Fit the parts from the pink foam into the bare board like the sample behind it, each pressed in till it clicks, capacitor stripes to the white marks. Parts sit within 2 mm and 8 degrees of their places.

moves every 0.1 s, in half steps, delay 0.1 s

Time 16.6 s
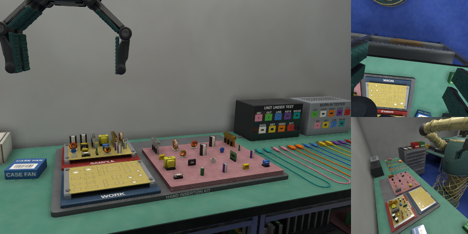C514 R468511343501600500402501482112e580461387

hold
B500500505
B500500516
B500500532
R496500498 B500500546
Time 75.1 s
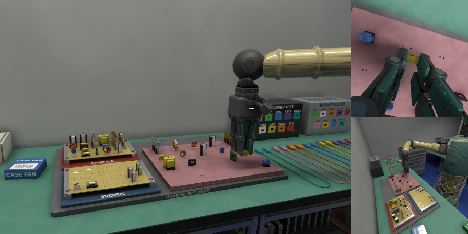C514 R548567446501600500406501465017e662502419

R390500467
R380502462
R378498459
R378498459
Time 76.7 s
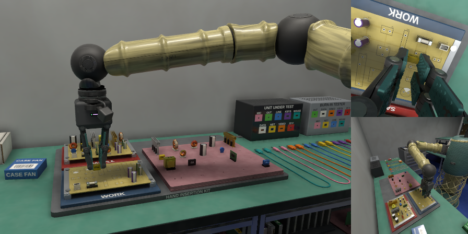C514 R451572415502600500406502465017e569497423

R496518498
hold
hold
R500500500
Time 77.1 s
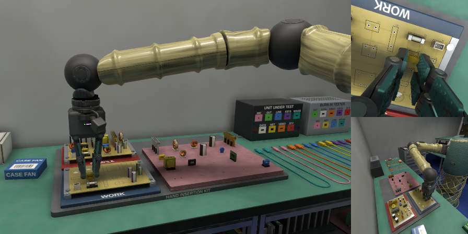C514 R450575414501600500406501465017e568498423

hold
hold
hold
R501500501
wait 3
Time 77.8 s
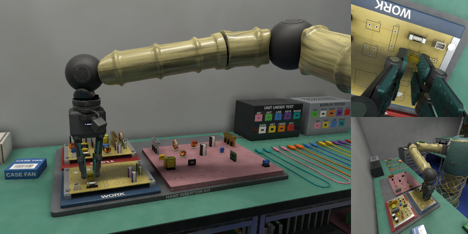C514 R450575415501600500406501465017e569498423

R500502497
R500506497
R500510500
R500512500
R500514500
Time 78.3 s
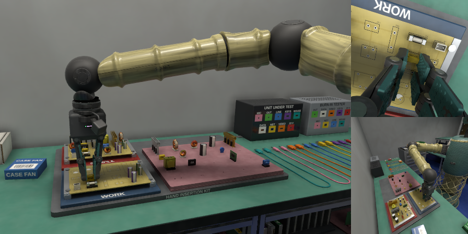C514 R450577414501600500406501465017e568499423

R500516500
hold
hold
R500506500
R500502500501500501510
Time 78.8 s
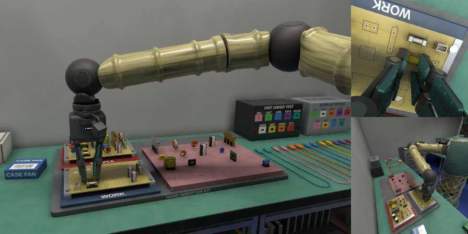C514 R450578414501600500406501465017e568499423

R500502500501500501506
R500500500500500500500
hold
R499494499
